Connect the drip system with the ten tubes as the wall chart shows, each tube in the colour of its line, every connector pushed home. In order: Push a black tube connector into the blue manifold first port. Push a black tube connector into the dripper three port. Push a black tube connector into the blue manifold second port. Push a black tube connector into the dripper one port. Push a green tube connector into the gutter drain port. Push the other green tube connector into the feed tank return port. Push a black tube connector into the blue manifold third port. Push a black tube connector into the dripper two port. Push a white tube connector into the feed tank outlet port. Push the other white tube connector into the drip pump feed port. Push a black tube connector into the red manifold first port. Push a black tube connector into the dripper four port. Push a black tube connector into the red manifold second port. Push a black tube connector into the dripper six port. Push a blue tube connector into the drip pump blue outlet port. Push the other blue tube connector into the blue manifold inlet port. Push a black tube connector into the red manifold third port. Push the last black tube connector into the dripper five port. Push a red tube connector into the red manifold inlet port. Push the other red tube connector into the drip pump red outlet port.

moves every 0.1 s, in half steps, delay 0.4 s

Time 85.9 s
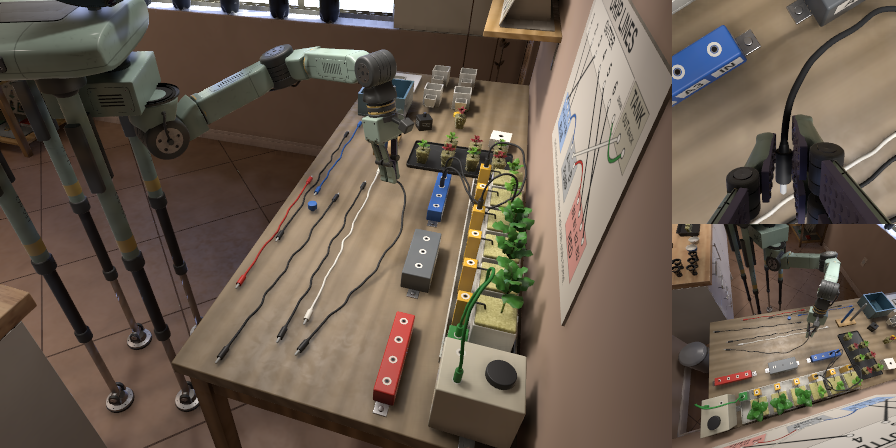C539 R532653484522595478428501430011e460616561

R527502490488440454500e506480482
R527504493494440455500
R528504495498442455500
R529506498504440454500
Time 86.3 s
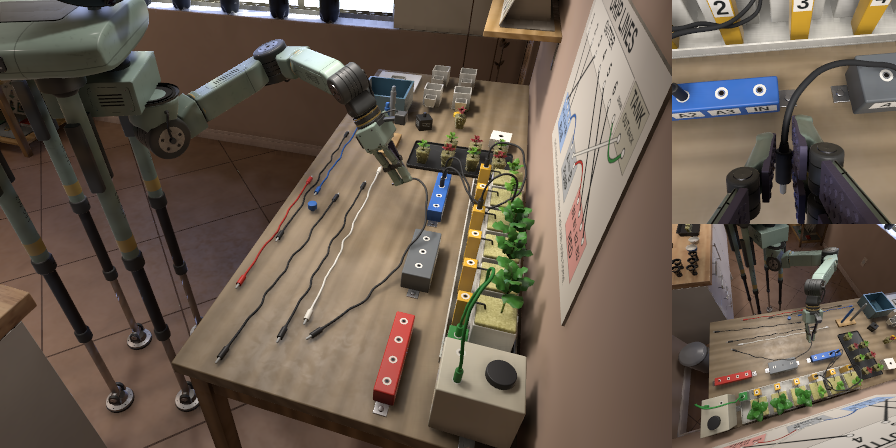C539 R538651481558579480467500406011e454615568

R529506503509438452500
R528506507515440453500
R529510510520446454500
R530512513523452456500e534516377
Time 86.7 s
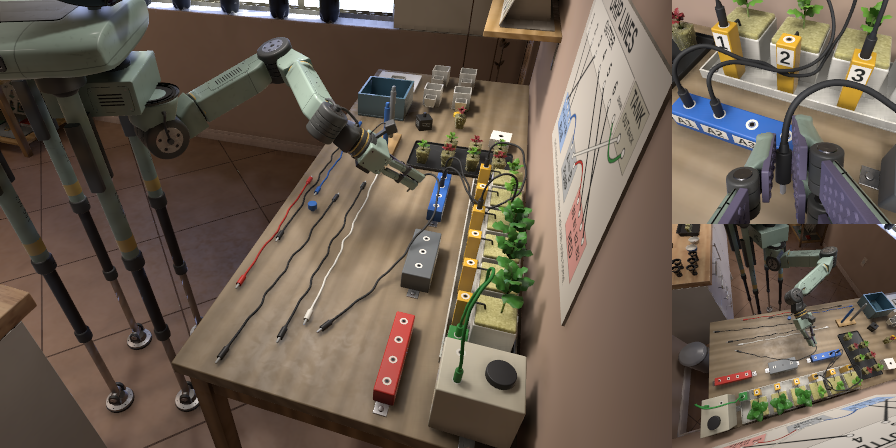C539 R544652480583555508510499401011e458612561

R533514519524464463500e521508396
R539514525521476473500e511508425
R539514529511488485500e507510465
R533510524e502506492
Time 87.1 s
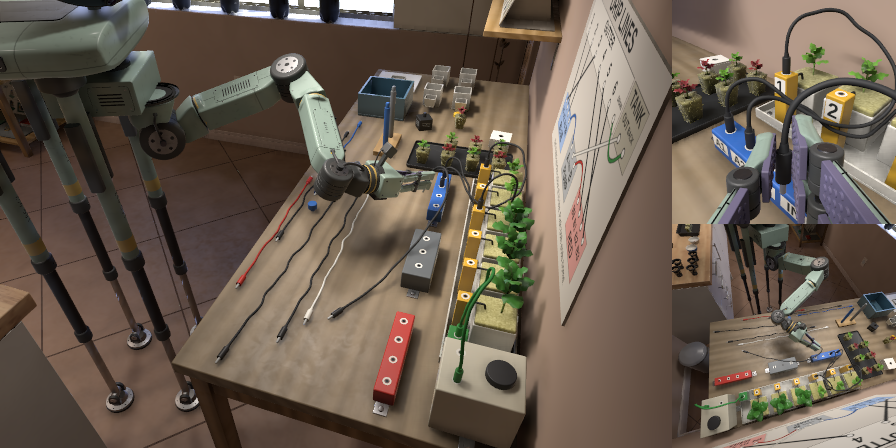C539 R550654481586527544546499411011e470615537

R517506514
hold
hold
R500500500
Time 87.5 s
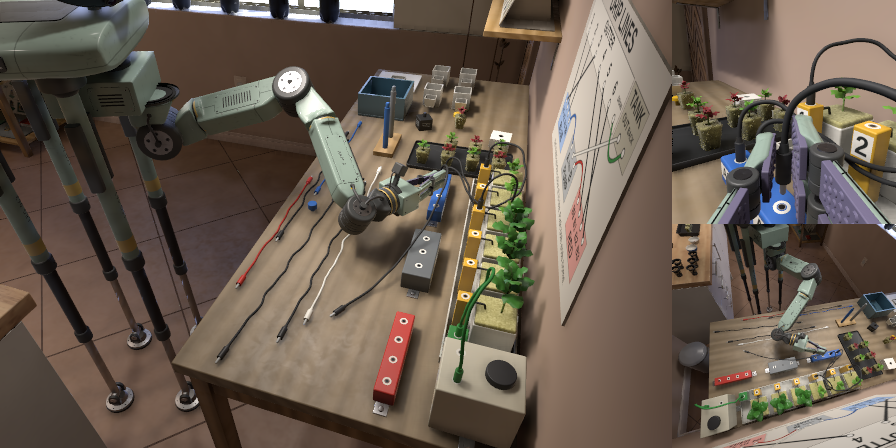C539 R558657486578502562562499422011e473617521

hold
hold
hold
hold
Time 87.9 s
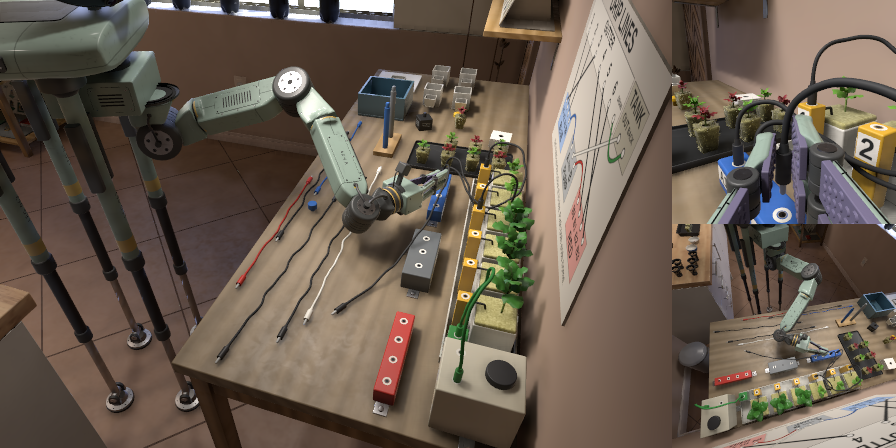C539 R560658488578503562562499422011e473617521

hold
hold
hold
hold
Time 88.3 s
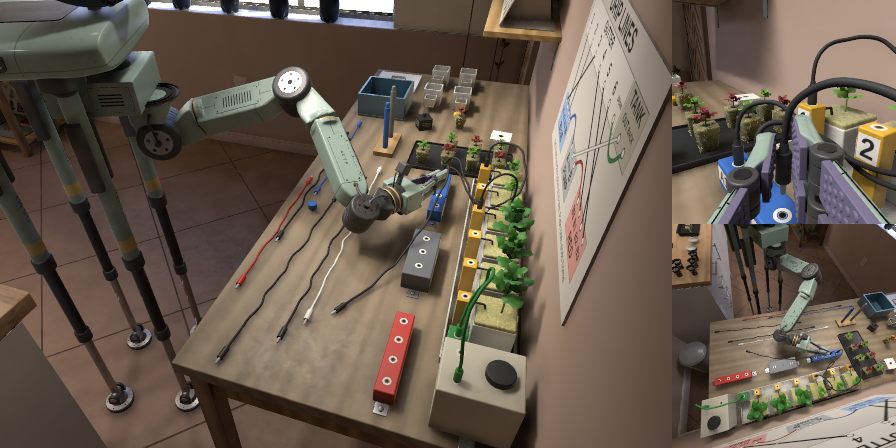C539 R560657488578503562562499422011e473617521

hold
hold
hold
hold
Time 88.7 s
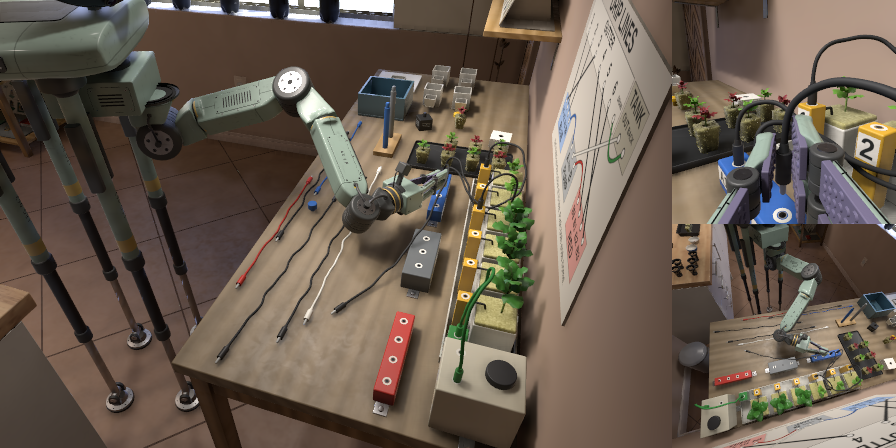C539 R560657488578503562562499422011e473617521

R500508500
R500518500
R500520500
R500518500
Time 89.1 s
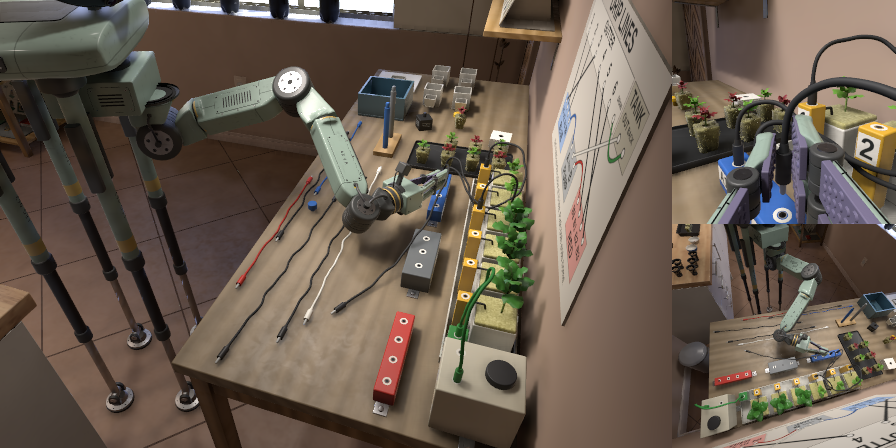C539 R560658488578503562562499422011e473617521

R500514500
R500514500
R500514500
R500516500
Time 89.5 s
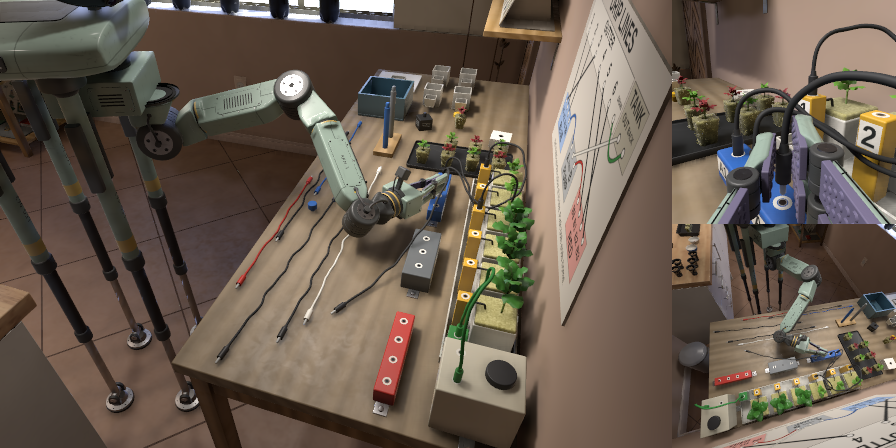C539 R560661488578503562562499422011e473619521

R500520500
R500524500
R500526500
R500532500
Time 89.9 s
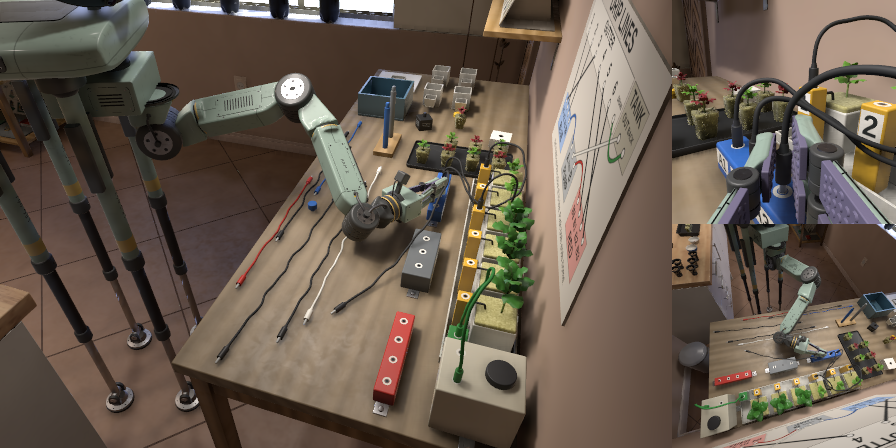C539 R560663488578502562562499422011e474621521

R500526500
hold
hold
R500512500
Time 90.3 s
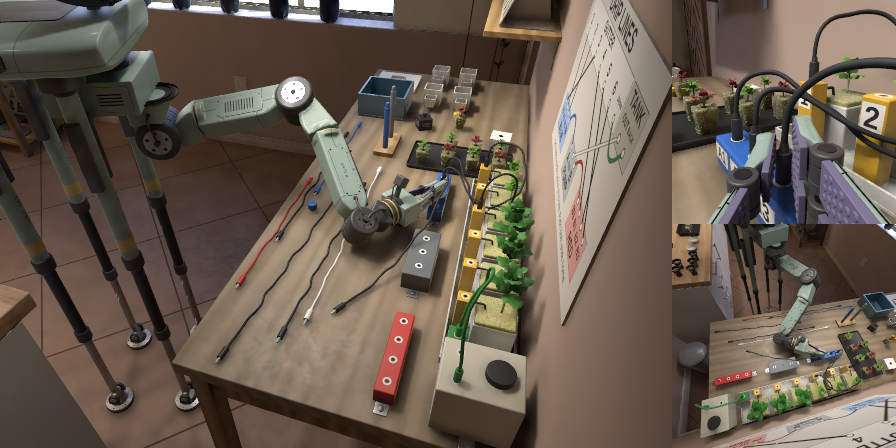C539 R560665488578501562562498422011e474623520

R500504500499500506510
R500502500
hold
hold
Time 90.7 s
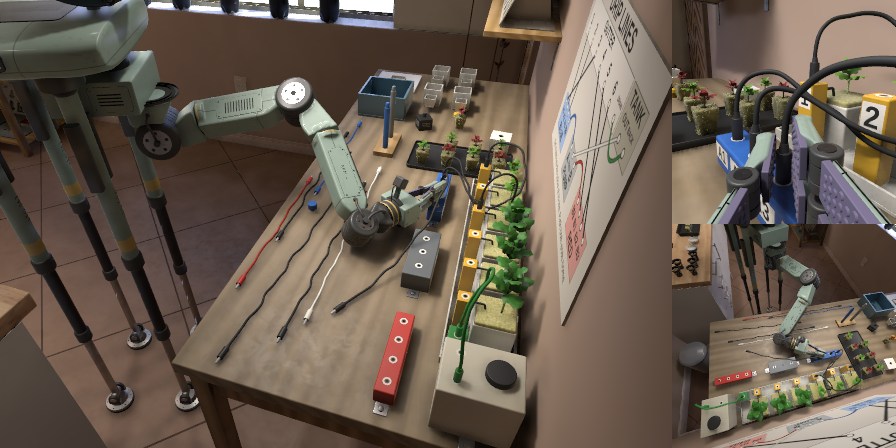C539 R560666488578500562562498422011e474624520

R498498499
R487496490
R475490479
R461484464e494470471
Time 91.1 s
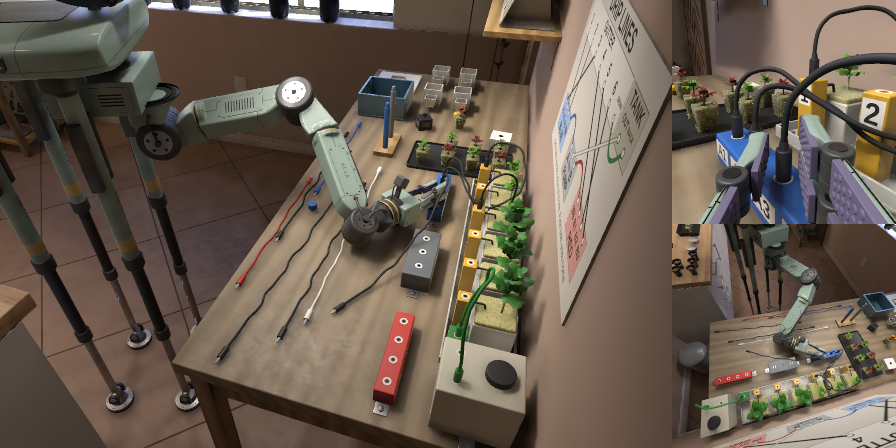C539 R560666488578502562562499422021e474623520

R448480447495500504500e490458466
R437476429484500520500e490462473
R428476412472500537500
R424480400461498551500
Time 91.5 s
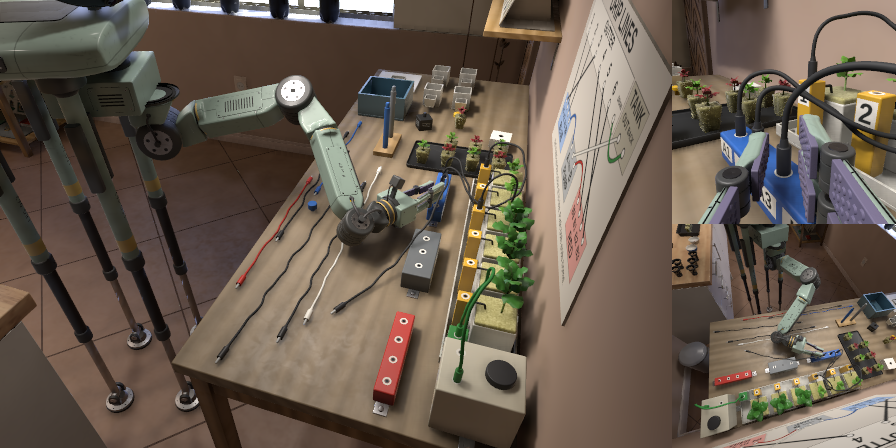C539 R557665485578502562562499422021e474622520

R421484389452498562500
R424488384450498563500
R424492380450498563500
R426500381451496561500e494502446
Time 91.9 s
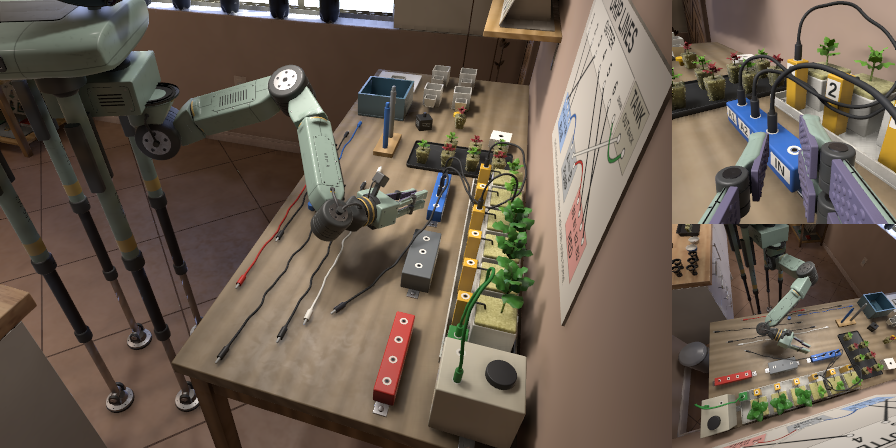C539 R542659468576526560562499422021e472614514

R427502379450494559500e493504440
R428506377449494560500e494520446
R430516381446496561500e498526455
R440526396455494550500e499532465
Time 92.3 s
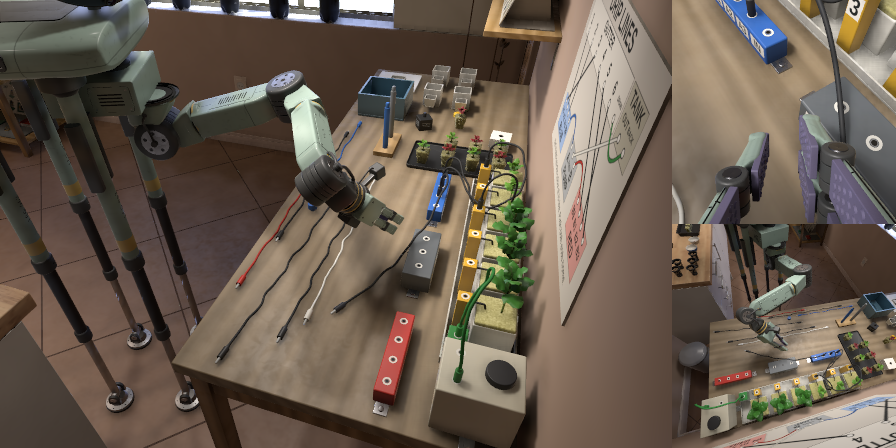C539 R525657443551576541564500423021e471614506

R452534415466494536500
R468542440479496520500
R482544467
R493530484
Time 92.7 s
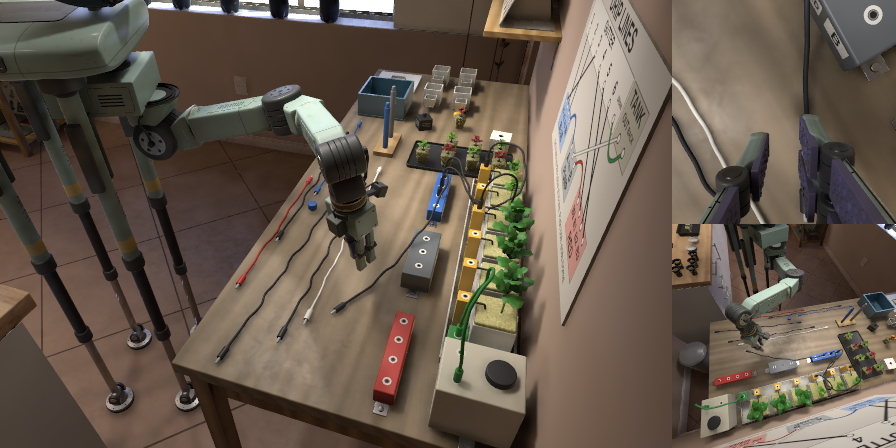C539 R509659417510599509567500426021e470616495

hold
R502502501
hold
hold
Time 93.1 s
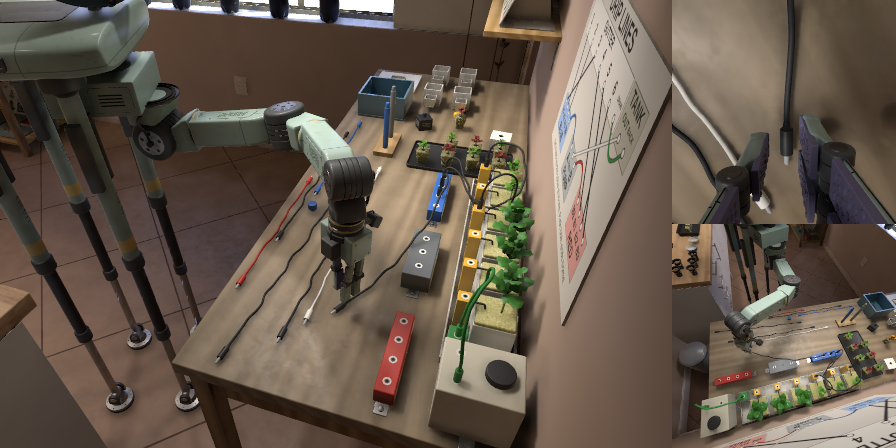C539 R503668406498600498568500427021e471624490

hold
R502514501500500500497
R503528502
R504534500
R503532499500498500500
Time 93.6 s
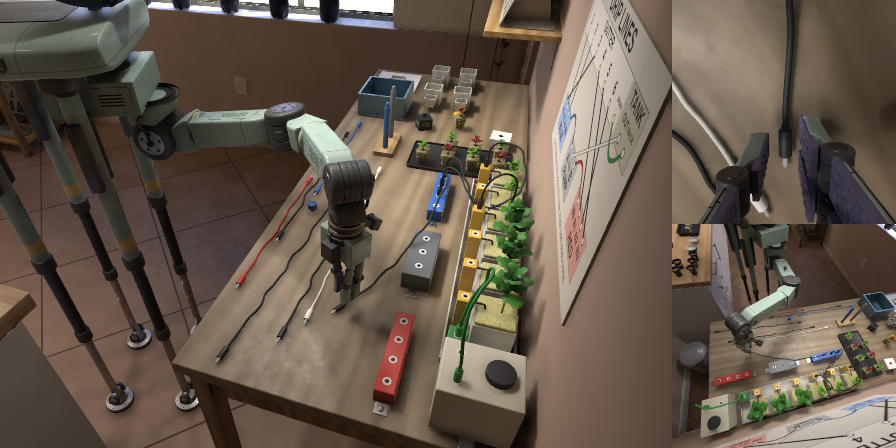C539 R503668406498600497569500427021e471624490

R500524500
R500514500500500500482
R500506500
hold
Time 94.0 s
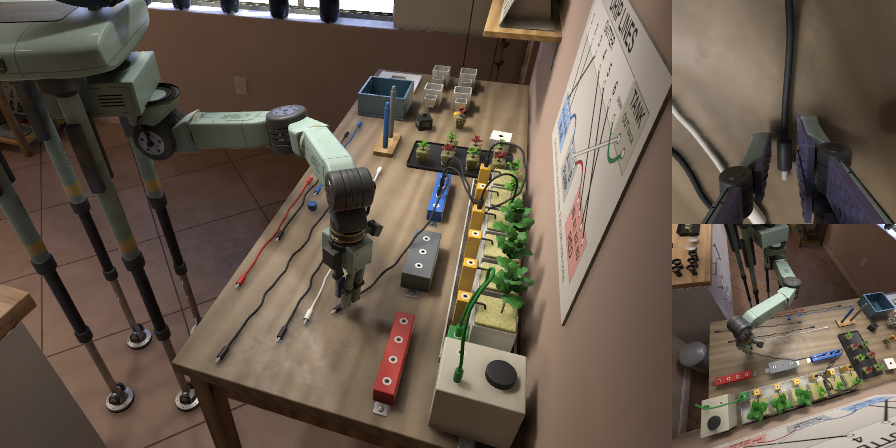C539 R504673406498600497569500427018e471627490

hold
hold
hold
hold
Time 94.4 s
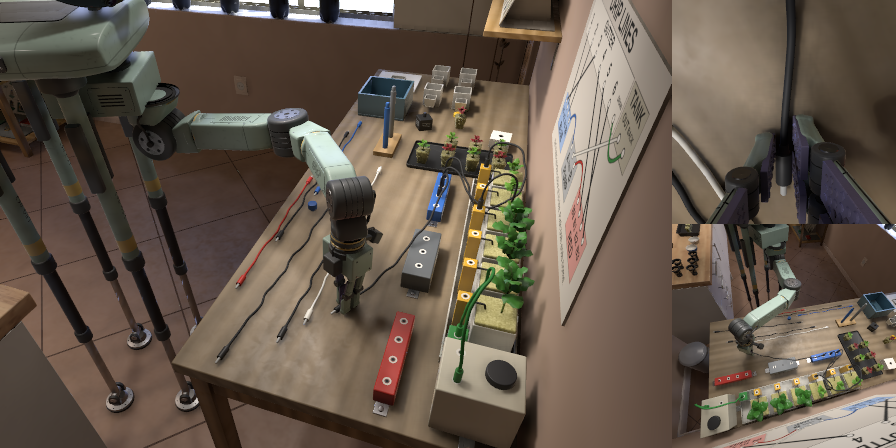C539 R504676406498600497569500428012e472628491

hold
R502478504
R507452508
R520430521506502494500
R534424538512502486500
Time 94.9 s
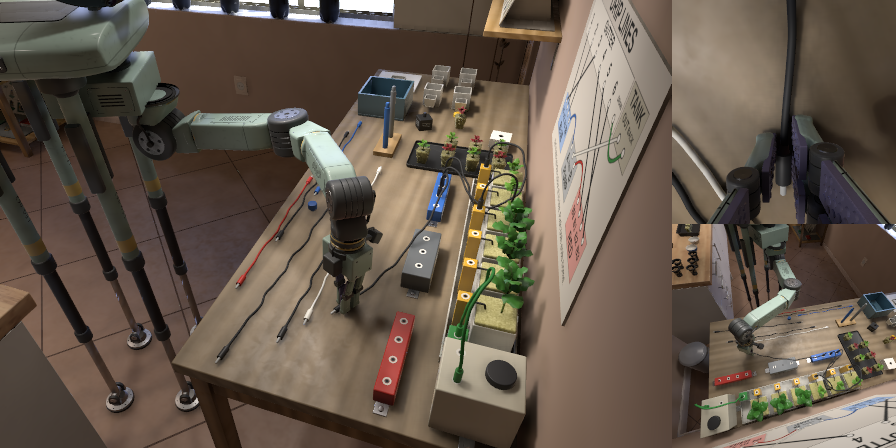C539 R504676406498600497569500428011e472628491

R553422556526504471500
R570424575541506457500
R583434585550506446500
R592444593551506440500
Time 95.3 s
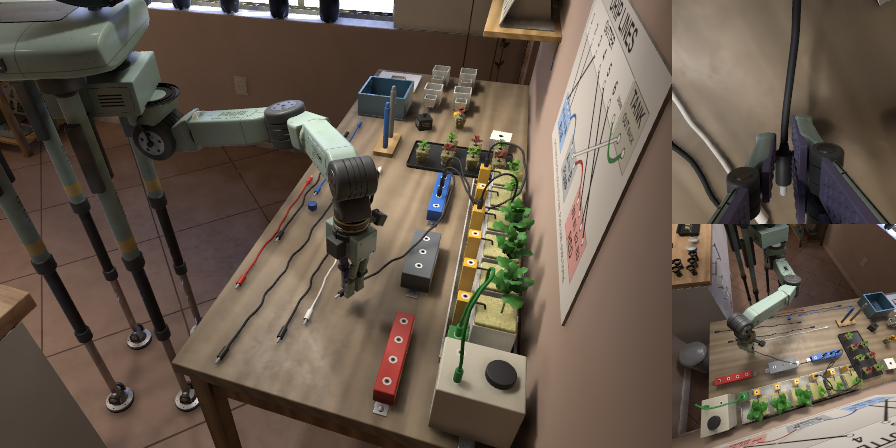C539 R507665410500600500568500427011e471623490

R597454600549506439500
R600464599547506442500
R604474600548506440500
R603482597547506439500
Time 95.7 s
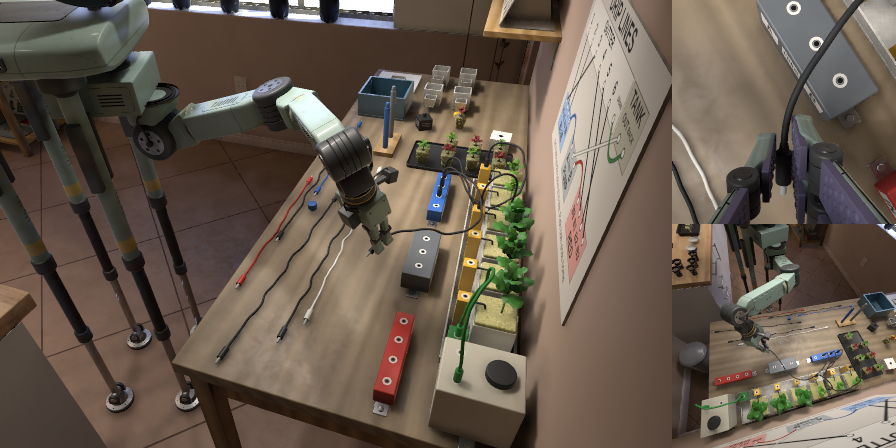C539 R523650426533590528565500424010e467611490

R603488594544506440500
R604492592541508441500
R601500584531508455500e520534533
R600506579522506471500e525550537
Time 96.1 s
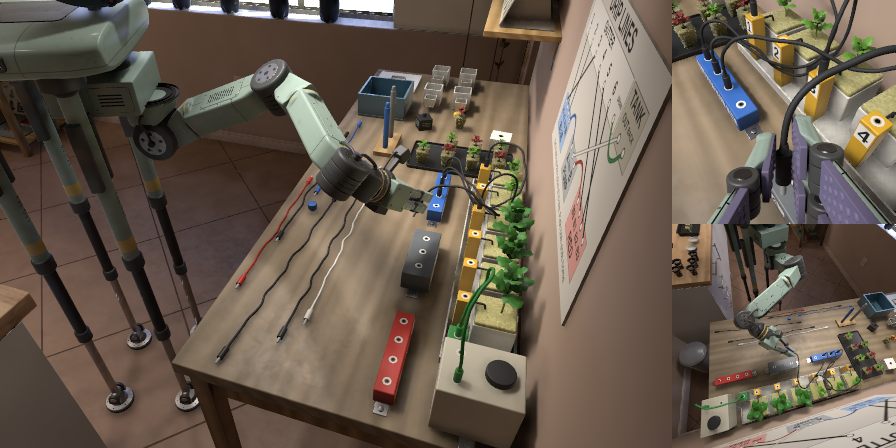C539 R544643448567552552562499421011e466604497

R586510566511506485500
R573512554
R554510538
R540508528
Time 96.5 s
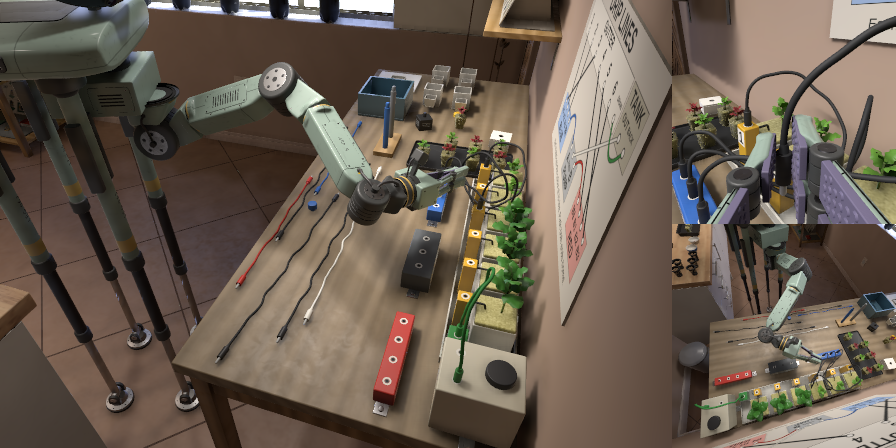C539 R567641467581510558558498419011e469608503

R521506515
hold
hold
hold
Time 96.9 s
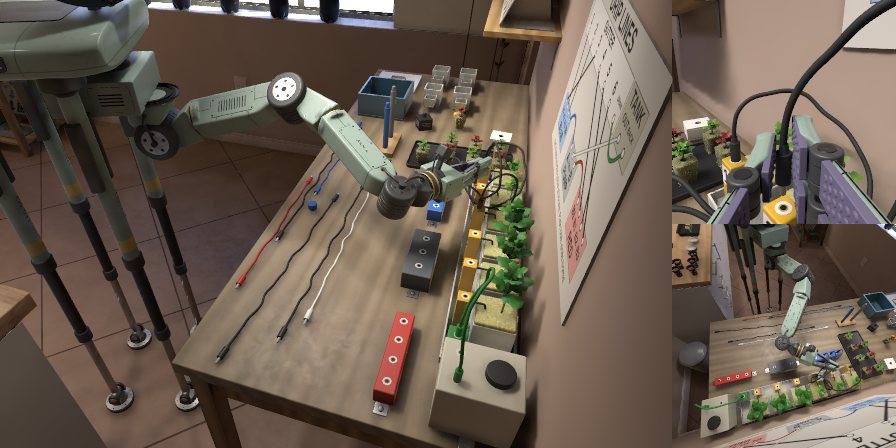C539 R581642477582504557557498418010e472615507

hold
hold
hold
R501502498
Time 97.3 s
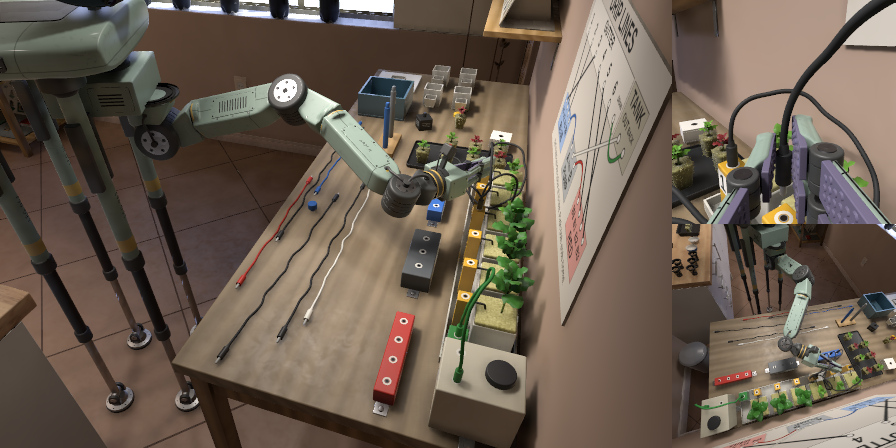C539 R583643479583504556556498417010e472616508

hold
hold
hold
R502508501
R502518501
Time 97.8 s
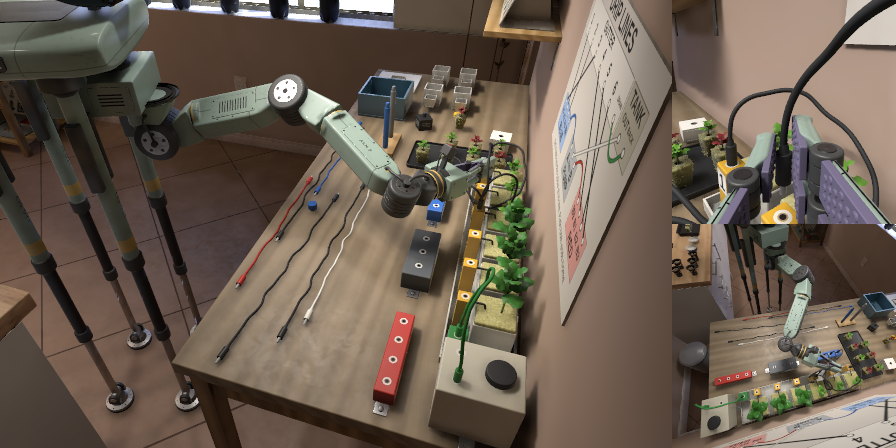C539 R583643478583504556556498417010e472617508

R502524501
R500522500
R500518500
R500516500
R500514500
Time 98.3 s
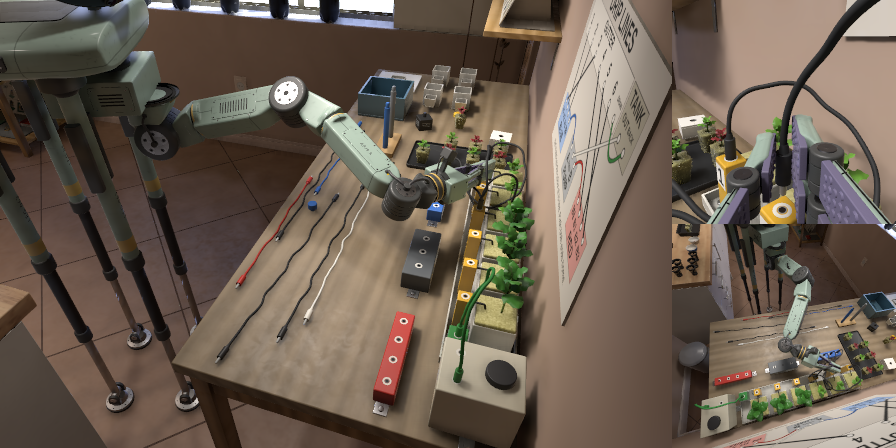C539 R583646479583504556556498417010e473618507

R500516500
R500520500
R500524500
R500528500
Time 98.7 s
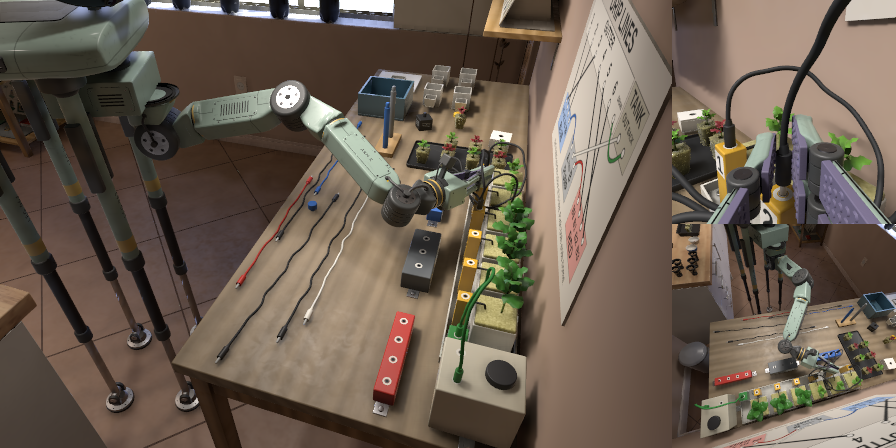C539 R583649479583504556556498417010e473620507

R502532501
R503532499
hold
hold
